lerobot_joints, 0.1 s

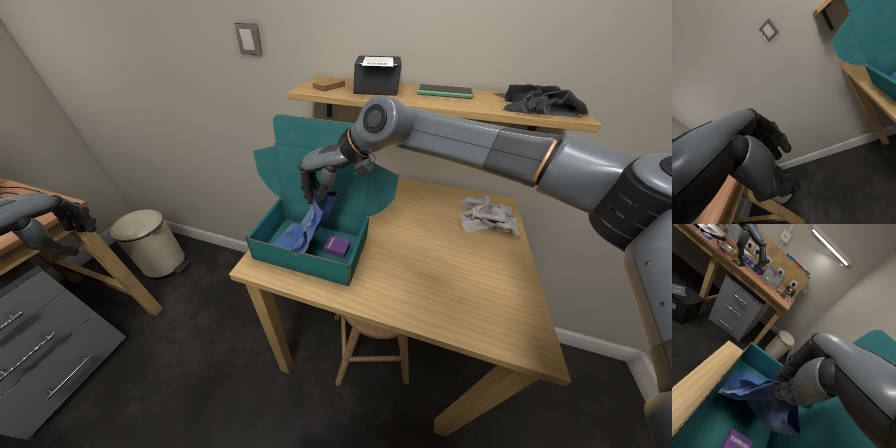R joints 87 51 -78 80 -59 46 146, 593 46 967, 6 14 -99, 33 93 15, 0, tips 17 41 124, 24 55 126, 6 51 126, -13 48 121. L joints 107 141 -114 133 77 -35 20, 465 482 967, 26 1 -96, -96 0 -26, 32, tips 17 -23 124, 26 -71 124, 6 -71 124, -15 -71 121. Torso joints 539. Base. Head 0 42. Camera 134 0 1300, 74 0 -67, 0 -100 0
{"right_j1.pos": 87.1, "right_j2.pos": 50.9, "right_j3.pos": -78.4, "right_j4.pos": 80.2, "right_j5.pos": -59.1, "right_j6.pos": 46.4, "right_j7.pos": 146.0, "right_grip.pos": 0, "right_thumb_x.pos": 16.6, "right_thumb_y.pos": 41.2, "right_thumb_z.pos": 124.2, "right_index_x.pos": 24.2, "right_index_y.pos": 55.2, "right_index_z.pos": 125.9, "right_middle_x.pos": 5.6, "right_middle_y.pos": 50.8, "right_middle_z.pos": 126.2, "right_ring_x.pos": -12.6, "right_ring_y.pos": 47.7, "right_ring_z.pos": 121.2, "left_j1.pos": 106.9, "left_j2.pos": 140.9, "left_j3.pos": -114.1, "left_j4.pos": 133.4, "left_j5.pos": 77.3, "left_j6.pos": -35.2, "left_j7.pos": 20.0, "left_grip.pos": 33, "left_thumb_x.pos": 16.8, "left_thumb_y.pos": -22.8, "left_thumb_z.pos": 124.1, "left_index_x.pos": 25.7, "left_index_y.pos": -70.6, "left_index_z.pos": 124.3, "left_middle_x.pos": 5.6, "left_middle_y.pos": -71.1, "left_middle_z.pos": 124.5, "left_ring_x.pos": -14.8, "left_ring_y.pos": -71.3, "left_ring_z.pos": 121.2, "t1.pos": 538.6, "forward.pos": 0.0, "left.pos": 0.0, "turn_left.pos": 0.0, "pan.pos": 0.0, "tilt.pos": 42.0}

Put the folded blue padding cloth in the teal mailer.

{"right_j1.pos": 85.3, "right_j2.pos": 53.3, "right_j3.pos": -78.3, "right_j4.pos": 82.6, "right_j5.pos": -59.2, "right_j6.pos": 45.7, "right_j7.pos": 145.0, "right_grip.pos": 0, "right_thumb_x.pos": 20.6, "right_thumb_y.pos": 72.3, "right_thumb_z.pos": 109.8, "right_index_x.pos": 22.8, "right_index_y.pos": 35.1, "right_index_z.pos": 117.0, "right_middle_x.pos": 5.6, "right_middle_y.pos": 39.2, "right_middle_z.pos": 119.7, "right_ring_x.pos": -13.2, "right_ring_y.pos": 47.6, "right_ring_z.pos": 121.2, "left_j1.pos": 106.9, "left_j2.pos": 140.9, "left_j3.pos": -114.1, "left_j4.pos": 133.4, "left_j5.pos": 77.2, "left_j6.pos": -35.2, "left_j7.pos": 20.0, "left_grip.pos": 32, "left_thumb_x.pos": 16.9, "left_thumb_y.pos": -22.8, "left_thumb_z.pos": 124.1, "left_index_x.pos": 25.7, "left_index_y.pos": -69.9, "left_index_z.pos": 124.9, "left_middle_x.pos": 5.6, "left_middle_y.pos": -70.5, "left_middle_z.pos": 124.5, "left_ring_x.pos": -15.2, "left_ring_y.pos": -71.2, "left_ring_z.pos": 121.3, "t1.pos": 538.6, "forward.pos": 0.0, "left.pos": 0.0, "turn_left.pos": 0.0, "pan.pos": -0.1, "tilt.pos": 42.0}
